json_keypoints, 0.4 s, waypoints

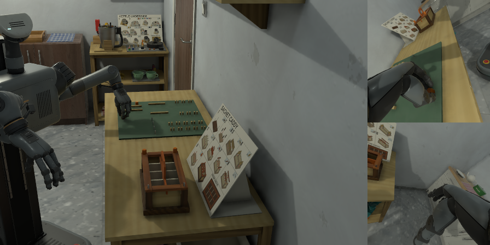R 534 -336 273, 0 0 -100, 100 0 0, 96, tips 17 -13 122, 29 106 123, 6 107 125, -18 107 121. L 98 582 33, -1 2 -100, -94 35 1, 17, tips 17 -30 124, 25 -63 125, 6 -64 124, -13 -40 67. Base. Camera 1363 -1011 879, -45 80 -40, 87 49 2
{"right": {"points": [534.5, -335.6, 393.4, 476.4, -335.6, 273.4, 592.4, -335.6, 273.3], "thumb": [16.8, -12.7, 121.9], "index": [29.1, 106.0, 123.5], "middle": [5.6, 107.0, 124.6], "ring": [-18.0, 106.8, 121.1]}, "left": {"points": [99.2, 579.7, 153.4, 81.0, 588.1, 33.6, 115.2, 575.2, 33.1], "thumb": [17.2, -30.2, 123.8], "index": [24.9, -62.7, 124.6], "middle": [5.6, -64.1, 124.3], "ring": [-13.1, -40.3, 66.6]}, "base": [0.0, 0.0, 0.000]}

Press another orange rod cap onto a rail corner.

{"left": {"points": [99.2, 579.7, 153.4, 88.7, 585.2, 33.5, 107.4, 578.1, 33.3], "thumb": [16.8, -35.0, 123.9], "index": [24.2, -54.8, 124.7], "middle": [5.6, -59.8, 124.5], "ring": [-13.3, -40.7, 66.4]}}
